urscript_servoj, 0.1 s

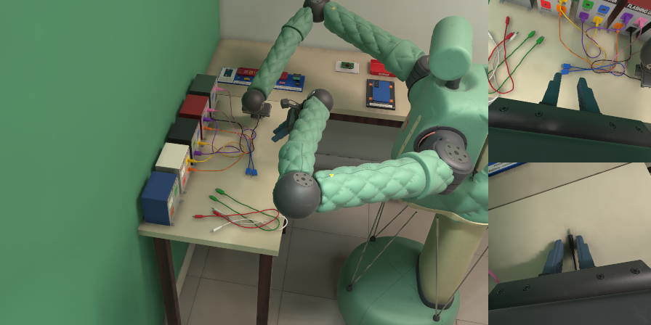R joints 103 40 -119 112 -99 106 -15, 698 -277 23, -5 -64 -77, -100 8 0, 23. L joints 109 40 -99 140 -118 87 -79, 597 60 200, 64 -2 -77, -2 -100 1, 29. Torso joints 550. Base. Camera 492 1458 1366, 11 -72 -68, -99 -16 1
servoj([1.7987, 0.6896, -2.0752, 1.9484, -1.7287, 1.8421, -0.2685]) # right
rq_move(202) # right
servoj([1.8980, 0.6911, -1.7309, 2.4441, -2.0680, 1.5248, -1.3728]) # left
rq_move(189) # left
set_torso([0.550])
set_base([0.000, 0.000, 0.0000])

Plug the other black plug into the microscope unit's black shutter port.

servoj([1.7908, 0.6901, -2.0783, 1.9503, -1.7354, 1.8372, -0.2632]) # right
set_base([0.000, 0.000, 0.0002])
